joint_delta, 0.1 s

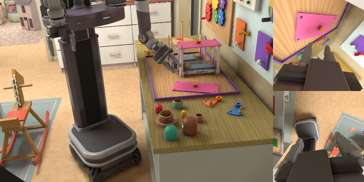R joints 15 7 35 120 0 19 -15, 323 -259 253, 0 0 -100, 0 -100 0, 94. L joints -5 50 48 74 30 -44 108, 567 219 108, 73 28 -63, 40 57 72, 36. Torso joints 784. Base. Camera 1602 -646 667, -77 46 -45, 54 84 -7

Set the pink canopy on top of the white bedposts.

R500500500500499500501500 L559510447450425700590500 B500500500
